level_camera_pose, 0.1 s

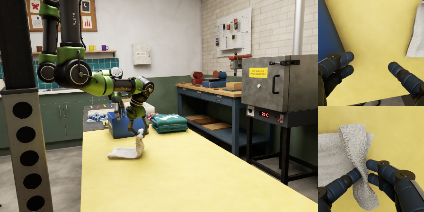R -91 325 1103, 23 97 7, 97 -23 -4, 5, tips 0 -22 143, 12 1 147, -12 0 145. L -227 275 1287, 10 99 3, -5 4 -100, 52, tips 0 35 146, 12 -34 146, -12 -34 147. Base. Camera 1227, -1 17 99, 100 4 0
R477581526523597507597477496005t500500500i500500500m500500500 L443569572510599503495504400052t500500500i500500500m500500500 B500500500

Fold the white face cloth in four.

R471581526525597506597475496000t500522491i500480488m500484490 Lt500501500
